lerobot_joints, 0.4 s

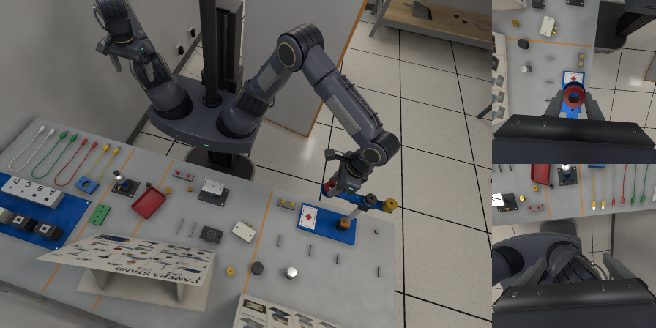R joints -40 -31 4 125 -13 100 42, 156 -200 354, 0 0 -100, 0 -100 0, 110. L joints 4 16 -56 82 8 80 -148, 314 533 276, 0 -17 -99, -100 -1 0, 40. Torso joints 520. Base. Camera 776 345 1002, -52 -10 -85, -30 95 7
{"right_j1.pos": -39.6, "right_j2.pos": -31.4, "right_j3.pos": 3.5, "right_j4.pos": 125.1, "right_j5.pos": -13.1, "right_j6.pos": 99.5, "right_j7.pos": 41.6, "right_grip.pos": 100, "left_j1.pos": 4.0, "left_j2.pos": 16.2, "left_j3.pos": -56.3, "left_j4.pos": 81.9, "left_j5.pos": 8.2, "left_j6.pos": 79.9, "left_j7.pos": -148.2, "left_grip.pos": 36, "t1.pos": 520.1, "forward.pos": 0.0, "left.pos": 0.0, "turn_left.pos": 0.0}

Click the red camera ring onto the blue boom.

{"right_j1.pos": -39.6, "right_j2.pos": -31.3, "right_j3.pos": 3.5, "right_j4.pos": 125.1, "right_j5.pos": -13.1, "right_j6.pos": 99.5, "right_j7.pos": 41.6, "right_grip.pos": 100, "left_j1.pos": -3.7, "left_j2.pos": 12.3, "left_j3.pos": -57.8, "left_j4.pos": 87.5, "left_j5.pos": -0.3, "left_j6.pos": 71.9, "left_j7.pos": -141.4, "left_grip.pos": 32, "t1.pos": 520.1, "forward.pos": -0.1, "left.pos": 0.2, "turn_left.pos": 0.0}
